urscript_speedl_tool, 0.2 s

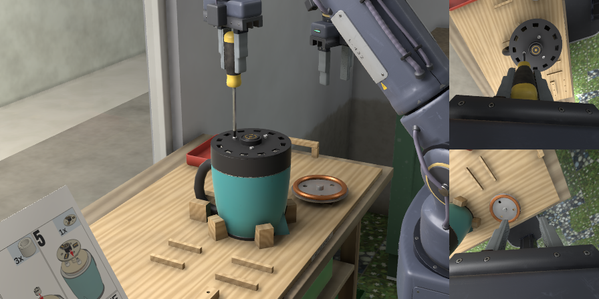R 229 399 1390, 0 100 0, 81 0 59, 50. L 10 314 1189, 1 100 2, 62 1 -78, 29. Base. Camera 652, -1 38 93, 100 2 0

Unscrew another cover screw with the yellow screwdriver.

speedl(in_tool([0.000, 0.000, 0.000, 0.00, 0.00, 0.00]), a=5) # right
rq_move(139) # right
speedl(in_tool([0.000, 0.003, 0.000, 0.04, -0.01, -2.18]), a=5) # left
rq_move(255) # left
set_base([0.000, 0.000, 0.00])
